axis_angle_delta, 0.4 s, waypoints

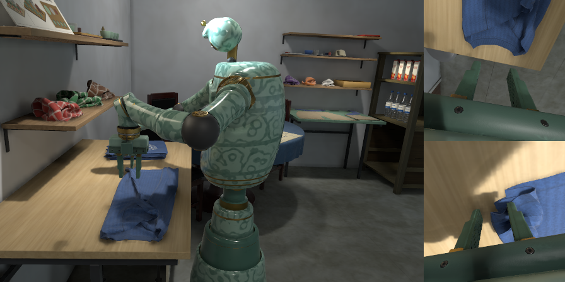R 519 -270 820, 1 1 -100, -100 -1 -1, 38. L 377 330 1025, 0 -1 -100, -100 -1 0, 41. Base. Camera 173 1282 1397, -5 -96 -26, -100 4 5

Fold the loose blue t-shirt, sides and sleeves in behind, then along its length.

right position: 0.0 0.0 -0.2; rotation: -0.81 -0.09 -0.58 0.1; gripper: 3.3
left position: -0.1 0.0 0.0
